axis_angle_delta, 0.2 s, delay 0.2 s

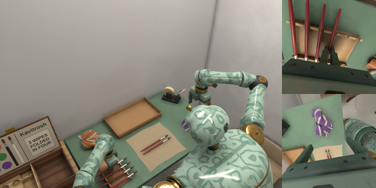R 438 -276 201, 0 1 -100, -100 0 0, 110. L 507 280 27, 0 -1 -100, 100 0 0, 9. Base. Camera -163 510 1087, 64 -43 -64, -58 -81 -4

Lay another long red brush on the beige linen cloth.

left position: -0.1 -0.2 1.7; rotation: 0.13 -0.09 0.99 0.3; gripper: 0.7
base: 0.0 0.0 0.0
